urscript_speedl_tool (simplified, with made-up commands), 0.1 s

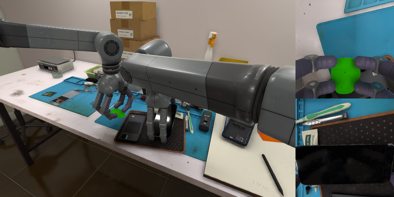R 64 375 498, 17 96 22, -29 26 -92, 151, tips 22 -90 174, 22 91 174, -22 90 174, -22 -90 174. L -125 375 530, 0 100 0, 63 0 77, 24, tips 22 22 155, 22 -21 155, -22 -23 157, -22 24 156. Camera 422, 0 50 87, 100 -1 0

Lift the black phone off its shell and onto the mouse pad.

right: speedl(in_tool([0.085, -0.009, 0.015, 0.00, 0.09, 0.26]), a=5)
right: rq_move(8)
right: set_thumb([0.000, 0.000, 0.000])
right: set_index([0.000, 0.000, 0.000])
right: set_middle([0.000, 0.000, 0.000])
right: set_ring([0.000, 0.000, 0.000])
left: speedl(in_tool([0.000, 0.000, 0.000, 0.00, 0.00, 0.00]), a=5)
left: rq_move(240)
left: set_thumb([0.000, 0.000, 0.000])
left: set_index([0.000, 0.000, 0.000])
left: set_middle([0.000, 0.000, 0.000])
left: set_ring([0.000, 0.000, 0.000])
